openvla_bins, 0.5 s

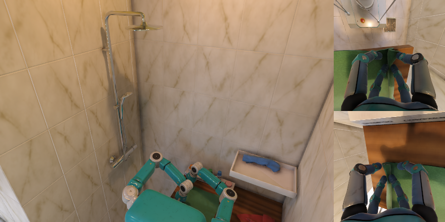R 169 578 1664, -25 75 61, 26 66 -70, 25, tips 0 -31 123, 32 0 123, 0 7 123, -16 0 127. L 80 667 1516, -24 77 59, -94 -2 -35, 26, tips 0 29 123, 29 0 123, 0 -11 125, -12 0 125. Base. Camera 1357, 0 -87 -49

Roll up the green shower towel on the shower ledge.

143 138 125 135 117 147 47 128 128 128 128 128 128 128 128 128 128 128 128 141 137 125 140 118 146 23 128 128 128 128 128 128 128 128 128 128 128 128 128 128 128
